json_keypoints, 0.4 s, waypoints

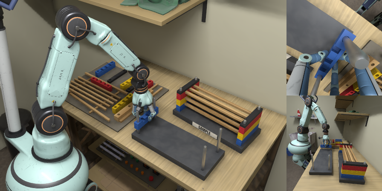R 338 -157 89, 2 -8 -100, -4 100 -8, 22, tips 0 -26 147, 11 10 145, -13 10 144. Base. Camera -426 -884 1033, 57 55 -61, 67 -74 -4
{"arm": {"points": [335.3, -148.2, 208.3, 339.0, -178.2, 90.3, 337.1, -136.7, 87.1], "thumb": [0.0, -25.7, 147.0], "index": [11.1, 9.7, 144.6], "middle": [-12.7, 9.6, 144.2]}, "base": [0.0, 0.0, 0.000]}

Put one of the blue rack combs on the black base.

{"arm": {"points": [333.8, -147.9, 172.2, 338.6, -170.7, 53.8, 337.5, -144.2, 51.6], "thumb": [0.0, -15.9, 142.6], "index": [6.8, 3.7, 141.7], "middle": [-9.3, 5.0, 142.2]}, "base": [0.4, 0.1, 0.000]}
